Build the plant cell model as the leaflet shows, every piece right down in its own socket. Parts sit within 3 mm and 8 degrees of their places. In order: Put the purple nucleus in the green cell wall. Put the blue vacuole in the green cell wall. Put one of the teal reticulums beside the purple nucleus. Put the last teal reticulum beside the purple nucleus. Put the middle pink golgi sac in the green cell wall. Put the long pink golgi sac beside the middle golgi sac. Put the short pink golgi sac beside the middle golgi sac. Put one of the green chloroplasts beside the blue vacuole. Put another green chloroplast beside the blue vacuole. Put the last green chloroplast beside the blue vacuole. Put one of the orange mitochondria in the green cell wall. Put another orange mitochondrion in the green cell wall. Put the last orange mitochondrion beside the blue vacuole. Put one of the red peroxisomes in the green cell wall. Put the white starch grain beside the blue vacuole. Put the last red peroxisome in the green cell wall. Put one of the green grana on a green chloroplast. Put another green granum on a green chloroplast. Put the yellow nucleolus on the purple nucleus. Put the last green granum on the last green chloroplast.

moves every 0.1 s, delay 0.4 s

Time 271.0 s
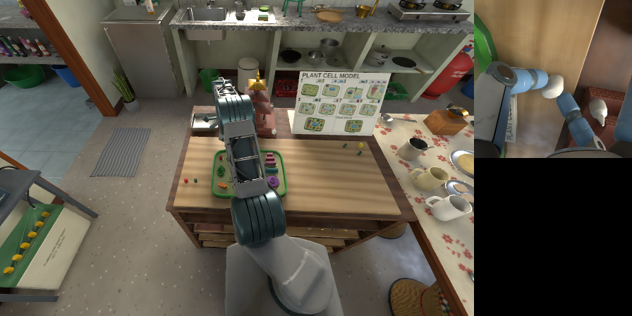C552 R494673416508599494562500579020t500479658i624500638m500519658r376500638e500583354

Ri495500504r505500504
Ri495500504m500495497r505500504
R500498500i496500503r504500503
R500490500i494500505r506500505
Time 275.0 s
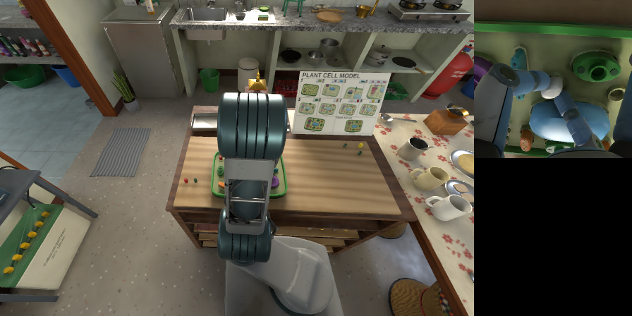C552 R515669355507600507428500570015t500482657i611500648m500516657r384500645e506548306

R500496500t500498500i502500498m500504500r499500499
R500492500i507500495r496500496
R501489500i509500494r494500495
R501485500r494500495
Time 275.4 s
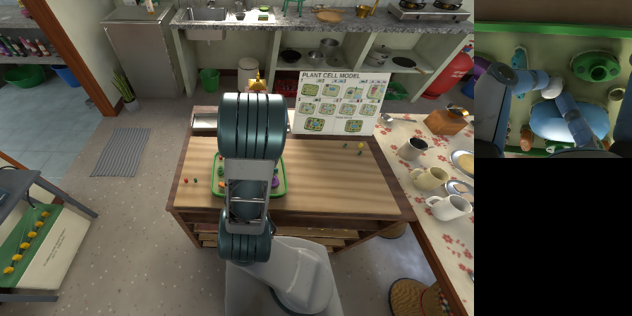C552 R515669355507600507428500570020t500479657i611500648m500519658r384500645e506548306

R500484500i507500495r496500496
R500490500
Ri503500497
Ri502500498r499500499
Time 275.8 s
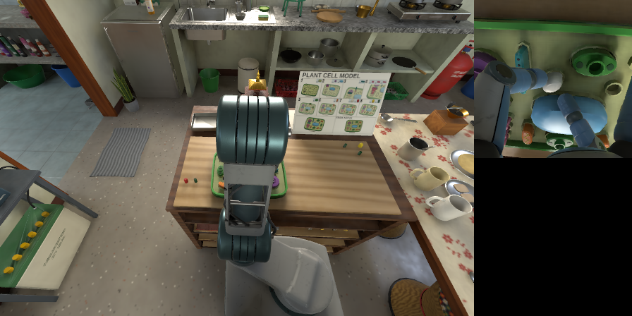C552 R515665355507600507428500570025t500478657i618500643m500522658r380500641e506547303

R500500500
R499499500t500494500m500506500
R494494500t500491500m500509500
R486490501
